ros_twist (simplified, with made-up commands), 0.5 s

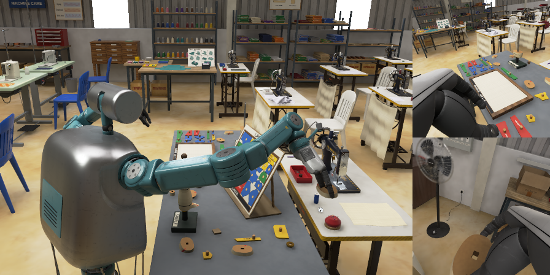R 478 -638 345, 35 -31 -88, -66 -75 1, 56, tips 15 -4 125, 16 90 125, 6 44 63. L 455 319 330, 42 -38 -82, -70 -71 -4, 18, tips 15 -24 124, 15 -70 125, 7 -43 74. Base. Camera -462 -1146 854, 63 71 -33, 75 -66 1

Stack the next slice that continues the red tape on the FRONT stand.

right_twist: {linear: {x: 0.000, y: 0.000, z: 0.000}, angular: {x: 0.00, y: 0.00, z: 0.00}}
right_gripper: {position: 0.041}
right_thumb: {thumb_x: 0.002, thumb_y: -0.002, thumb_z: 0.001}
right_index: {index_x: 0.000, index_y: 0.000, index_z: 0.000}
right_middle: {middle_x: 0.000, middle_y: 0.002, middle_z: 0.000}
left_twist: {linear: {x: 0.000, y: 0.000, z: 0.000}, angular: {x: 0.00, y: 0.00, z: 0.00}}
left_gripper: {position: 0.018}
left_thumb: {thumb_x: 0.000, thumb_y: 0.000, thumb_z: 0.000}
left_index: {index_x: 0.000, index_y: 0.000, index_z: 0.000}
left_middle: {middle_x: 0.000, middle_y: 0.000, middle_z: 0.000}
cmd_vel: {linear: {x: 0.086, y: 0.134}, angular: {z: 0.000}}
